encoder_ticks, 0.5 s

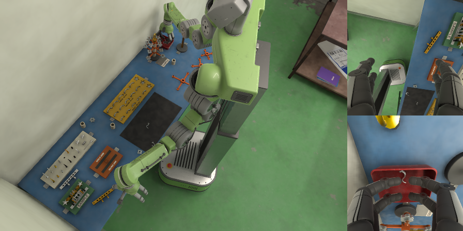R joints 56 24 26 26 158 100 -73, 382 -572 22, 6 19 -98, -96 26 0, 13, tips 18 -14 130, 18 15 131, -18 14 131, -18 -14 130. L joints 57 -21 77 55 123 144 -125, 298 531 213, 0 0 -100, 98 -18 0, 126, tips 18 74 147, 18 -74 147, -18 -74 147, -18 74 147. Torso joints 826. Base. Camera 150 791 1505, 2 -47 -88, -97 -21 9
2682,2323,2347,2342,3843,3191,1216,13,18,-14,130,18,15,131,-18,14,131,-18,-14,130,2698,1812,2919,2677,3445,3691,631,126,18,74,147,18,-74,147,-18,-74,147,-18,74,147,826,0,0,2048

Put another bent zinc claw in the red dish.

2678,2230,2514,2387,3764,3371,1171,13,18,-13,130,18,15,131,-18,14,131,-18,-14,130,2698,1813,2919,2677,3445,3691,631,126,18,74,147,18,-74,147,-18,-74,147,-18,74,147,826,0,0,2048
